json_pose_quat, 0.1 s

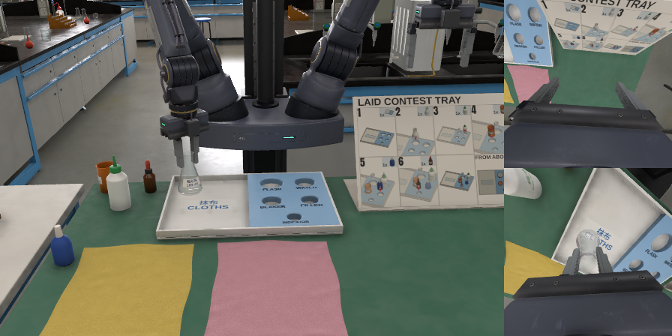R 384 -216 944, 0 0 -100, -59 81 0, 31. L 437 360 1188, 0 0 -100, 0 100 0, 110. Base. Camera 1477 -69 1404, -91 1 -41, 2 100 -2
{"right": {"position": [0.384, -0.216, 0.944], "rotation": [0.001, 0.312, -0.950, 0.002], "gripper": 0.031}, "left": {"position": [0.437, 0.360, 1.188], "rotation": [0.001, 0.000, -1.000, 0.000], "gripper": 0.110}, "base": [0.000, 0.000, 0.000]}

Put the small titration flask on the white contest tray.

{"right": {"position": [0.362, -0.164, 0.944], "rotation": [0.001, 0.357, -0.934, 0.002], "gripper": 0.028}}
